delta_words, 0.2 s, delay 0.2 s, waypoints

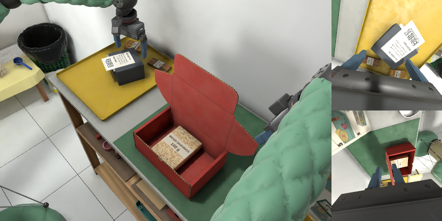R 223 498 343, -24 94 25, -73 0 -69, 30. L -134 627 818, 0 100 0, -85 0 53, 110. Base. Camera 750, 0 77 64, 100 1 0

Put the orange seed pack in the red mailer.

R right 0 L left 6 down 25 away 99 tipaway 0 B500500500
